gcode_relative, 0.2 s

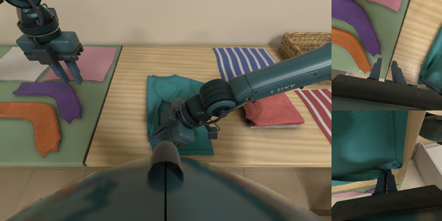R 321 27 30, 0 63 -77, -100 0 0, 4. L 438 259 141, -1 1 -100, 1 -100 -1, 26. Base. Head 0 52. Camera 105 0 426, 62 0 -79, 0 -100 0

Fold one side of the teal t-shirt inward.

T1 G91 G1 X1.0 Y9.9 Z4.4 A-4.5 B0.1 C0.0 S6.0
T2 G91 G1 X-12.6 Y28.8 Z0.7
